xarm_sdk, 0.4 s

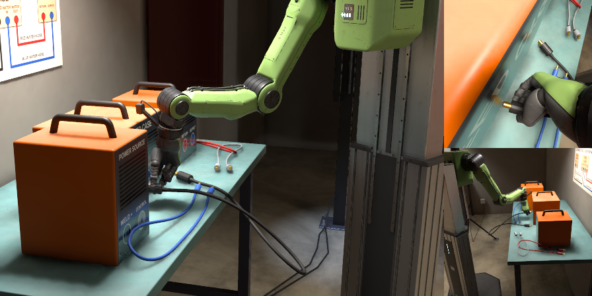R 557 -276 58, 59 15 -80, -67 -46 -58, 18, tips 2 31 122, 25 63 125, 7 65 126, -10 43 55. Base. Camera 1432 1017 588, -63 -73 -27, -76 65 1
arm.set_servo_cartesian([556.7, -275.9, 57.6, -143.9, -9.9, -62.5])
arm.set_gripper_position(161)
arm.move_thumb(1.7, 30.9, 122.2)
arm.move_index(24.8, 62.6, 125.2)
arm.move_middle(6.5, 65.5, 125.8)
arm.move_ring(-10.1, 42.9, 55.3)
base.move(0.0, 0.0, 0.0)

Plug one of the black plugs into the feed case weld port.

arm.set_servo_cartesian([561.1, -274.8, 64.0, -143.7, -9.8, -62.6])
arm.set_gripper_position(27)
arm.move_thumb(18.5, 66.3, 107.5)
arm.move_index(20.6, 43.2, 118.0)
arm.move_middle(5.5, 45.9, 116.4)
